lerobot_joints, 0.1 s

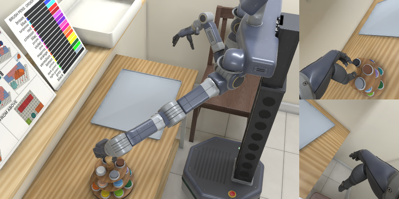R joints 6 13 33 119 16 -100 -33, 402 -341 118, 0 0 -100, 100 0 0, 96, tips 15 -12 123, 21 106 124, 4 106 125, -13 107 122, -28 104 102. L joints 49 75 31 30 7 -101 -87, 484 618 185, 0 0 -100, -86 51 0, 28, tips 22 -26 124, 24 -70 125, 5 -68 124, -9 -41 58, -21 -41 53. Torso joints 556. Base. Camera 63 1384 1357, 22 -68 -70, -95 -31 0
{"right_j1.pos": 5.6, "right_j2.pos": 12.5, "right_j3.pos": 33.1, "right_j4.pos": 119.2, "right_j5.pos": 16.4, "right_j6.pos": -99.8, "right_j7.pos": -32.8, "right_grip.pos": 100, "right_thumb_x.pos": 15.0, "right_thumb_y.pos": -12.0, "right_thumb_z.pos": 123.1, "right_index_x.pos": 21.1, "right_index_y.pos": 105.6, "right_index_z.pos": 124.2, "right_middle_x.pos": 4.0, "right_middle_y.pos": 106.3, "right_middle_z.pos": 125.3, "right_ring_x.pos": -12.5, "right_ring_y.pos": 106.7, "right_ring_z.pos": 121.6, "right_little_x.pos": -28.1, "right_little_y.pos": 104.4, "right_little_z.pos": 102.2, "left_j1.pos": 49.3, "left_j2.pos": 75.1, "left_j3.pos": 31.2, "left_j4.pos": 29.6, "left_j5.pos": 7.1, "left_j6.pos": -101.3, "left_j7.pos": -87.3, "left_grip.pos": 29, "left_thumb_x.pos": 21.8, "left_thumb_y.pos": -26.2, "left_thumb_z.pos": 123.8, "left_index_x.pos": 24.3, "left_index_y.pos": -69.6, "left_index_z.pos": 125.1, "left_middle_x.pos": 5.1, "left_middle_y.pos": -68.0, "left_middle_z.pos": 124.5, "left_ring_x.pos": -9.4, "left_ring_y.pos": -40.6, "left_ring_z.pos": 57.8, "left_little_x.pos": -21.1, "left_little_y.pos": -40.5, "left_little_z.pos": 52.5, "t1.pos": 555.9, "forward.pos": 0.0, "left.pos": 0.0, "turn_left.pos": 0.0}

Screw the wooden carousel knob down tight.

{"right_j1.pos": 5.7, "right_j2.pos": 12.5, "right_j3.pos": 33.1, "right_j4.pos": 119.2, "right_j5.pos": 16.4, "right_j6.pos": -99.8, "right_j7.pos": -32.8, "right_grip.pos": 100, "right_thumb_x.pos": 14.9, "right_thumb_y.pos": -12.0, "right_thumb_z.pos": 123.1, "right_index_x.pos": 21.1, "right_index_y.pos": 105.6, "right_index_z.pos": 124.3, "right_middle_x.pos": 3.9, "right_middle_y.pos": 106.3, "right_middle_z.pos": 125.3, "right_ring_x.pos": -12.6, "right_ring_y.pos": 106.7, "right_ring_z.pos": 121.6, "right_little_x.pos": -28.2, "right_little_y.pos": 104.3, "right_little_z.pos": 102.2, "left_j1.pos": 49.2, "left_j2.pos": 75.0, "left_j3.pos": 31.1, "left_j4.pos": 29.8, "left_j5.pos": 7.2, "left_j6.pos": -101.9, "left_j7.pos": -87.7, "left_grip.pos": 13, "left_thumb_x.pos": 18.7, "left_thumb_y.pos": -48.2, "left_thumb_z.pos": 116.8, "left_index_x.pos": 22.3, "left_index_y.pos": -56.5, "left_index_z.pos": 122.1, "left_middle_x.pos": 6.0, "left_middle_y.pos": -58.0, "left_middle_z.pos": 121.5, "left_ring_x.pos": -9.5, "left_ring_y.pos": -41.0, "left_ring_z.pos": 57.3, "left_little_x.pos": -21.2, "left_little_y.pos": -41.6, "left_little_z.pos": 51.3, "t1.pos": 556.0, "forward.pos": 0.0, "left.pos": -0.1, "turn_left.pos": 0.0}
